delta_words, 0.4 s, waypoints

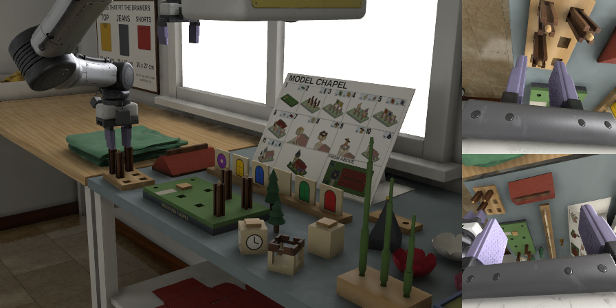R -152 101 1677, 0 100 0, 79 0 61, 94. L -289 349 1419, 0 100 0, 84 0 55, 31. Base. Camera 459, 0 26 97, 100 -1 0

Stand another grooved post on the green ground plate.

R right 0 L down 53 away 1 tipaway 0 B500500500
